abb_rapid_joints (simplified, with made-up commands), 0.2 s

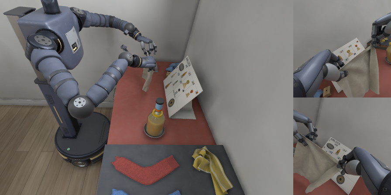R joints 61 45 -62 117 40 -51 55, 569 -57 1067, 27 40 -87, 85 32 41, 0, tips 15 59 119, 24 47 124, 4 32 116, -10 43 56, -22 42 51. L joints 62 56 -64 121 40 -47 60, 561 120 1067, 30 -38 -88, -88 24 -41, 0, tips 18 -35 126, 20 -47 120, 5 -35 93, -12 -81 122, -27 -83 109. Torso joints 729. Base. Camera 508 -848 1572, 5 72 -69, 100 0 8
T_ROB_R: MoveAbsJ [61.0,45.1,-61.9,117.0,39.8,-50.5,55.2], v10, fine, tool0;
T_ROB_R: g_MoveTo 0.0;
T_ROB_R: Set_thumb [15.3,58.9,118.7];
T_ROB_R: Set_index [23.6,46.7,123.9];
T_ROB_R: Set_middle [4.2,31.8,115.8];
T_ROB_R: Set_ring [-9.8,43.0,55.7];
T_ROB_R: Set_little [-21.9,41.9,51.0];
T_ROB_L: MoveAbsJ [61.7,56.3,-63.6,121.4,40.4,-47.0,59.6], v10, fine, tool0;
T_ROB_L: g_MoveTo 0.0;
T_ROB_L: Set_thumb [17.8,-34.5,125.5];
T_ROB_L: Set_index [20.1,-47.0,120.3];
T_ROB_L: Set_middle [5.5,-34.6,92.6];
T_ROB_L: Set_ring [-12.5,-80.6,121.6];
T_ROB_L: Set_little [-27.3,-82.8,109.4];
Set_torso [728.9];
Set_base [0.0,0.0,0.0];

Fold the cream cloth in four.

T_ROB_R: MoveAbsJ [61.0,45.0,-61.9,117.0,39.5,-50.7,55.4], v10, fine, tool0;
T_ROB_R: Set_thumb [21.4,84.9,99.6];
T_ROB_R: Set_index [16.9,27.9,114.0];
T_ROB_R: Set_middle [3.7,27.7,112.7];
T_ROB_R: Set_ring [-10.1,42.8,55.5];
T_ROB_R: Set_little [-21.5,42.0,51.1];
T_ROB_L: MoveAbsJ [61.8,56.3,-63.6,121.2,40.6,-46.8,59.4], v10, fine, tool0;
T_ROB_L: Set_thumb [16.4,-39.1,124.4];
T_ROB_L: Set_index [20.0,-43.4,118.5];
T_ROB_L: Set_middle [6.1,-33.2,90.9];
T_ROB_L: Set_ring [-12.4,-80.4,121.6];
T_ROB_L: Set_little [-27.1,-82.8,109.4];
